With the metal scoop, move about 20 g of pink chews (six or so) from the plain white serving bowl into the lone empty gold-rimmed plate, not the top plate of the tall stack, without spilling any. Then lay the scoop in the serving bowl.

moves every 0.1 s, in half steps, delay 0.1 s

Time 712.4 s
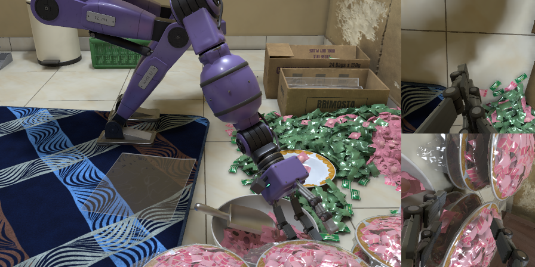C528 R562651418549554432531416455080e498548494 L517635668509600502596491526000e541519723

R494500510
R492500510
R492498510
R492494510
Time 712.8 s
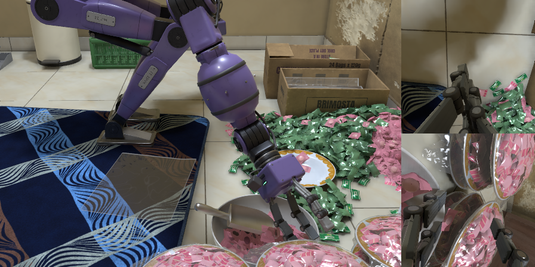C528 R561651421549554432531416455080e496546493 L517635668509600502596491526000e541519723

R491488513
R489478515
R488472518
R489470515
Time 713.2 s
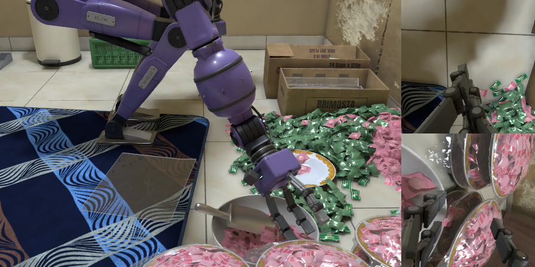C528 R559648424549554432531416455080e493541488 L517635668509600502596491526000e541519723

R491470513
R494476510
R495484505
R499494502
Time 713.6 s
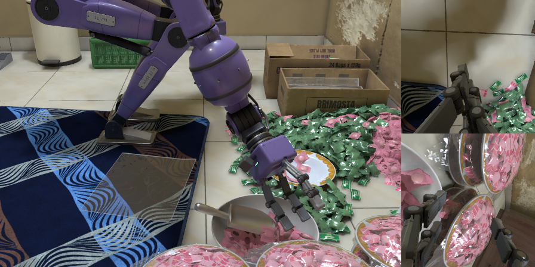C528 R557642426549554432531416455080e491533483 L517635668509600502596491526000e541519723

R500498500
hold
hold
R500500500
